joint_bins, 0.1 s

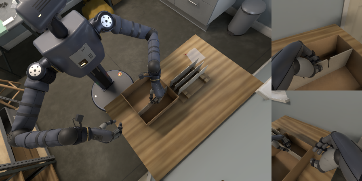R joints 77 58 -67 110 92 -50 50, 536 -117 266, -15 65 -74, 97 23 0, 18, tips 15 30 124, 21 63 125, 4 63 125, -12 64 122, -28 66 109. L joints 37 45 -41 111 53 -56 48, 551 117 111, 0 -52 -86, -99 14 -8, 0, tips 16 -39 125, 21 -53 126, 5 -52 125, -13 -50 122, -27 -49 109. Torso joints 595. Base. Camera 716 -26 924, -34 14 -93, 69 71 -14

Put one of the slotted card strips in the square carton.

128 128 128 128 128 128 128 47 128 128 128 128 128 128 128 128 128 128 128 128 128 128 128 128 128 128 128 128 128 128 0 128 128 128 128 128 128 128 128 128 128 128 128 128 128 128 128 128 128 128
